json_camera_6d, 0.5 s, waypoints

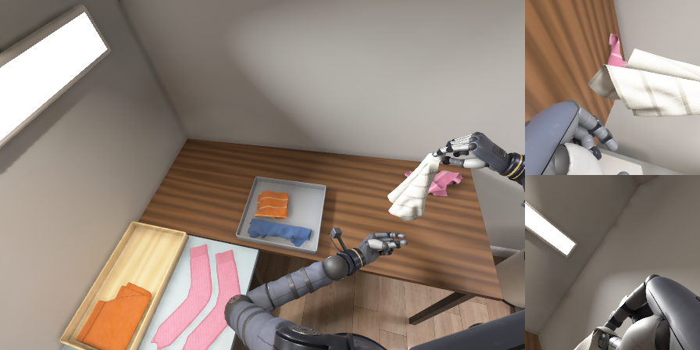R 473 -51 694, -66 5 75, -54 -73 -42, 0, tips 16 40 124, 17 54 125, 7 45 63, -10 43 56, -22 42 51. L 424 197 789, 89 -22 -40, -36 22 -91, 14, tips 15 -26 124, 15 -68 126, 6 -43 74, -10 -40 66, -22 -39 59. Base. Camera 972, -14 -61 -78
{"right": {"position": [0.473, -0.051, 0.694], "rotation": [-0.531, 0.683, -0.503, -0.537, -0.729, -0.424], "gripper": 0.000, "thumb": [0.016, 0.040, 0.124], "index": [0.017, 0.054, 0.125], "middle": [0.007, 0.045, 0.063], "ring": [-0.010, 0.043, 0.056], "little": [-0.022, 0.042, 0.051]}, "left": {"position": [0.424, 0.197, 0.789], "rotation": [-0.291, -0.950, -0.115, -0.355, 0.219, -0.909], "gripper": 0.014, "thumb": [0.015, -0.026, 0.124], "index": [0.015, -0.068, 0.126], "middle": [0.006, -0.043, 0.074], "ring": [-0.010, -0.040, 0.066], "little": [-0.022, -0.039, 0.059]}, "base": [0.000, 0.000, 0.000]}

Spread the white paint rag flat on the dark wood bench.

{"right": {"position": [0.448, -0.066, 0.690], "rotation": [-0.677, 0.604, -0.419, -0.478, -0.795, -0.374], "gripper": 0.000, "thumb": [0.018, 0.068, 0.110], "index": [0.021, 0.029, 0.110], "middle": [0.007, 0.045, 0.063], "ring": [-0.011, 0.042, 0.056], "little": [-0.021, 0.042, 0.051]}, "left": {"position": [0.407, 0.187, 0.791], "rotation": [-0.476, -0.875, 0.090, -0.491, 0.179, -0.853], "gripper": 0.012, "thumb": [0.015, -0.027, 0.124], "index": [0.015, -0.066, 0.126], "middle": [0.006, -0.044, 0.074], "ring": [-0.010, -0.040, 0.066], "little": [-0.021, -0.039, 0.059]}, "base": [0.000, 0.000, 0.000]}
